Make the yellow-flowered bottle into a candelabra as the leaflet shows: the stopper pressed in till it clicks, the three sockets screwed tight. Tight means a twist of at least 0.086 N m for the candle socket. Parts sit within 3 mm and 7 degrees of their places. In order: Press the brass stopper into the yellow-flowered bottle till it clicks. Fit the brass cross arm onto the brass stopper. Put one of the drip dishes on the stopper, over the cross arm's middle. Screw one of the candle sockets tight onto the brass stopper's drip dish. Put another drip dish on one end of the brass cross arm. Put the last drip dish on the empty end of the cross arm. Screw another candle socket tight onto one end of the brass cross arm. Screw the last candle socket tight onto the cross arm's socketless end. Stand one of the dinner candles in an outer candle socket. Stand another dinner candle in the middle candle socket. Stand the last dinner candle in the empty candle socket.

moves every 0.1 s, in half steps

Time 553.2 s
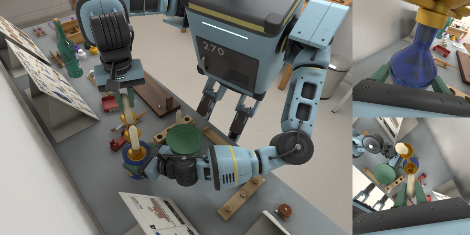C548 R469610366500600500405500470020e446570438 L465667364418534546549500587088e586632348

R502500500
hold
hold
hold
R500500498
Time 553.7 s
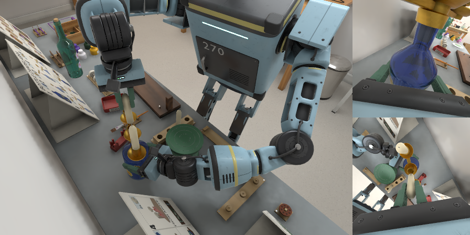C548 R470610366500600500405500470020e446570438 L465667364418534546549500587088e586632348

R501502494
R502504490
R503504488
R503502488
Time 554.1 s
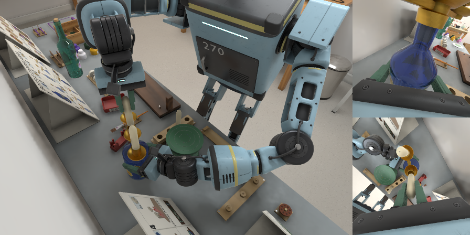C548 R470610364500600500405500470020e448571437 L465667364418534546549500587088e586632348

R503502488
R502504490
R501506494
R500506498
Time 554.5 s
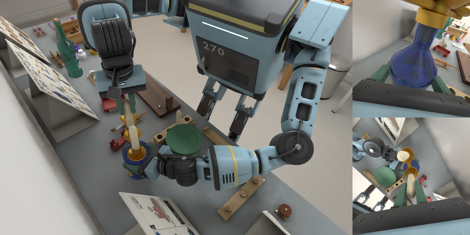C548 R471611362499600500405500470020e449571435 L465667364418534546549500587088e586632348

R500508502
R500512502
R500512500
R500512500
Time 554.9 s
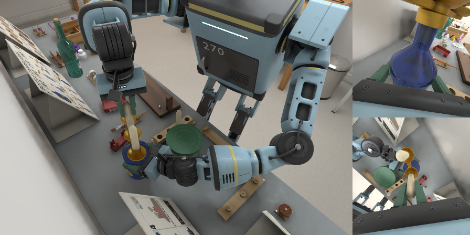C548 R471613362500600500405500470020e449572435 L465667364418534546549500587088e586632348

R500510500
R500510500
R500512500
R500512500
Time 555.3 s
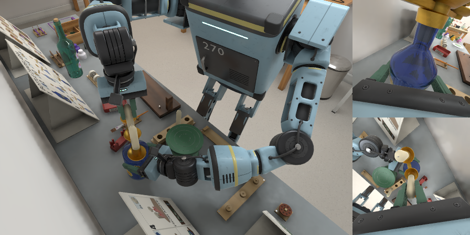C548 R471616362500600500405500470020e448573435 L465667364418534546549500587088e586632348

R500512500
R500510500
R500506500
Re500494502
